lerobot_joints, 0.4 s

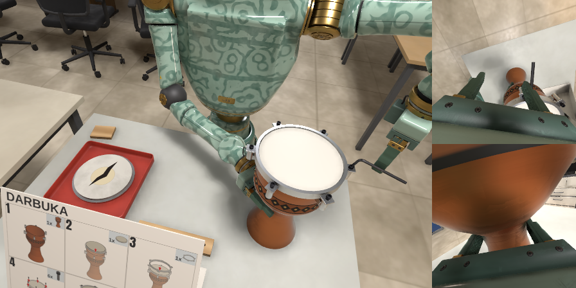R joints 28 -7 -57 75 -23 -12 -138, 486 222 129, 63 77 -11, 77 -63 0, 82. L joints 139 68 -123 104 142 -112 129, 450 391 334, -1 -1 -100, 87 -50 -1, 80. Torso joints 295. Base. Camera 894 110 732, -68 -12 -72, -23 97 5
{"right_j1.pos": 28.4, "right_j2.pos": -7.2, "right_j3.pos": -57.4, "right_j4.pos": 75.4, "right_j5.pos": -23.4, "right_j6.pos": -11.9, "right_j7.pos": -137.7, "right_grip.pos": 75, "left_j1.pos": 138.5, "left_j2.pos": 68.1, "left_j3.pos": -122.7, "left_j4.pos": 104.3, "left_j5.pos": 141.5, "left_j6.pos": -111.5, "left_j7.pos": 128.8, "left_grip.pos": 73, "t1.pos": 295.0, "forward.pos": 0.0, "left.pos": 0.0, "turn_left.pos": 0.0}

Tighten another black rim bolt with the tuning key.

{"right_j1.pos": 28.4, "right_j2.pos": -7.3, "right_j3.pos": -57.3, "right_j4.pos": 75.4, "right_j5.pos": -23.5, "right_j6.pos": -11.8, "right_j7.pos": -137.8, "right_grip.pos": 65, "left_j1.pos": 133.0, "left_j2.pos": 53.7, "left_j3.pos": -120.0, "left_j4.pos": 99.7, "left_j5.pos": 141.4, "left_j6.pos": -103.4, "left_j7.pos": 132.6, "left_grip.pos": 73, "t1.pos": 295.0, "forward.pos": 0.0, "left.pos": 0.1, "turn_left.pos": 0.0}
